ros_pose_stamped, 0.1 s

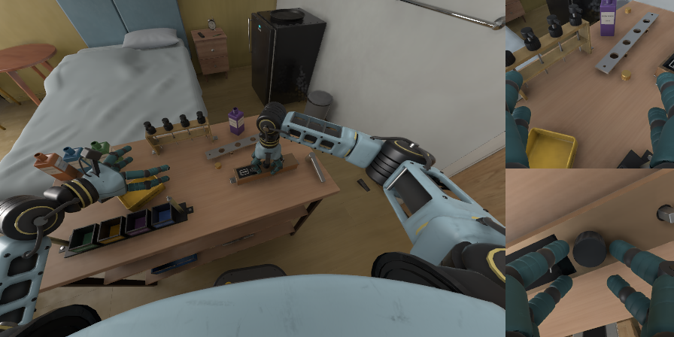R 478 -110 56, 0 0 -100, -23 -97 0, 34, tips 19 -25 131, 19 25 131, -19 24 131, -19 -25 131. L 440 247 192, 76 -47 -44, -56 -82 -9, 112, tips 19 66 131, 19 -66 131, -19 -66 131, -19 66 131. Base. Camera 124 -9 568, 57 -8 -82, -14 -99 0
right_pose: {position: {x: 0.4775, y: -0.1102, z: 0.0556}, orientation: {x: -0.993, y: 0.117, z: 0.000, w: 0.000}}
right_gripper: {position: 0.0339}
right_thumb: {thumb_x: 0.0189, thumb_y: -0.0251, thumb_z: 0.1310}
right_index: {index_x: 0.0186, index_y: 0.0249, index_z: 0.1312}
right_middle: {middle_x: -0.0186, middle_y: 0.0245, middle_z: 0.1309}
right_ring: {ring_x: -0.0186, ring_y: -0.0248, ring_z: 0.1310}
left_pose: {position: {x: 0.4403, y: 0.2469, z: 0.1916}, orientation: {x: 0.804, y: -0.271, z: 0.515, w: 0.120}}
left_gripper: {position: 0.1117}
left_thumb: {thumb_x: 0.0186, thumb_y: 0.0661, thumb_z: 0.1310}
left_index: {index_x: 0.0186, index_y: -0.0662, index_z: 0.1310}
left_middle: {middle_x: -0.0186, middle_y: -0.0662, middle_z: 0.1310}
left_ring: {ring_x: -0.0186, ring_y: 0.0662, ring_z: 0.1310}
base: {forward: 0.0000, left: 0.0000, turn_left: 0.000}

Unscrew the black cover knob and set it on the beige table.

right_pose: {position: {x: 0.4849, y: -0.0995, z: 0.0551}, orientation: {x: -0.887, y: 0.461, z: 0.000, w: -0.001}}
right_thumb: {thumb_x: 0.0189, thumb_y: -0.0250, thumb_z: 0.1310}
right_index: {index_x: 0.0186, index_y: 0.0247, index_z: 0.1312}
right_middle: {middle_x: -0.0186, middle_y: 0.0245, middle_z: 0.1314}
right_ring: {ring_x: -0.0186, ring_y: -0.0249, ring_z: 0.1315}
left_pose: {position: {x: 0.4403, y: 0.2470, z: 0.1915}, orientation: {x: 0.804, y: -0.271, z: 0.515, w: 0.120}}
base: {forward: 0.0001, left: -0.0002, turn_left: 0.000}
